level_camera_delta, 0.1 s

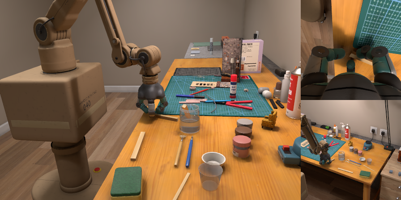R -15 370 888, 0 100 0, 85 0 -53, 30, tips 0 -25 110, 22 13 110, -22 13 110. Camera 388, -2 34 94, 100 6 0

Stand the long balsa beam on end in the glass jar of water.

R500506500500500500499i500500500m500500500
